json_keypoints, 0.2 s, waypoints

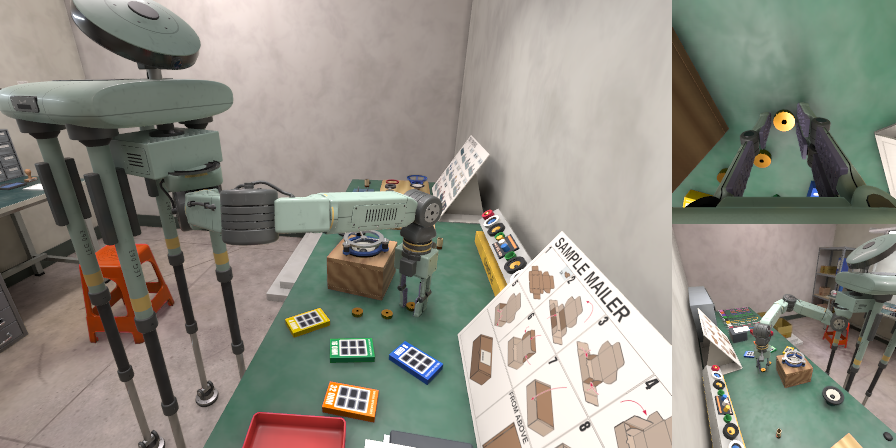R 748 150 21, 0 0 -100, 99 -16 0, 33. Base. Camera 947 -542 533, -47 79 -40, 87 50 -2
{"arm": {"points": [748.9, 150.1, 141.4, 722.2, 154.6, 21.6, 774.6, 146.1, 21.3]}, "base": [0.0, 0.0, 0.000]}

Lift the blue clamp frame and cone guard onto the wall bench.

{"arm": {"points": [748.7, 150.0, 141.6, 720.4, 154.8, 21.8, 776.1, 145.8, 21.5]}}
